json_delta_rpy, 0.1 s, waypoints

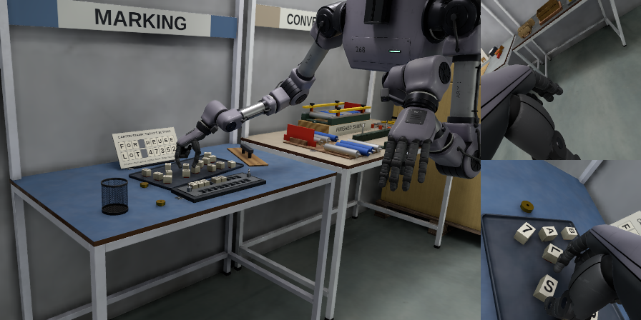R 391 -562 53, 0 0 -100, 89 -46 0, 20, tips 15 22 124, 23 71 126, 5 43 74, -11 40 66, -27 37 60. L 380 330 260, 1 0 -100, -91 -42 -1, 96, tips 15 12 123, 26 -105 124, 5 -106 125, -16 -106 122, -40 -102 103. Base. Camera 1109 854 501, -54 -80 -26, -83 55 5

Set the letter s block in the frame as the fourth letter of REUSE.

{"right": {"position": {"x": 1.4, "y": -1.4, "z": -9.2}, "rotation": {"roll": 0.0, "pitch": 0.0, "yaw": -0.1}, "grip": 0.20, "thumb": {"thumb_x": -0.7, "thumb_y": 1.0, "thumb_z": 0.0}, "index": {"index_x": -0.1, "index_y": -0.3, "index_z": 0.0}, "middle": {"middle_x": 0.0, "middle_y": 0.0, "middle_z": 0.1}, "ring": {"ring_x": -0.2, "ring_y": 0.0, "ring_z": -0.4}, "little": {"little_x": -0.3, "little_y": -0.1, "little_z": 0.1}}, "left": {"position": {"x": -0.1, "y": 0.3, "z": 0.1}, "rotation": {"roll": 0.1, "pitch": 0.2, "yaw": -0.2}, "thumb": {"thumb_x": 0.0, "thumb_y": -0.1, "thumb_z": 0.0}, "middle": {"middle_x": 0.0, "middle_y": 0.1, "middle_z": 0.0}}, "base": {"forward": -0.2, "left": 0.3, "turn_left": 0.0}}
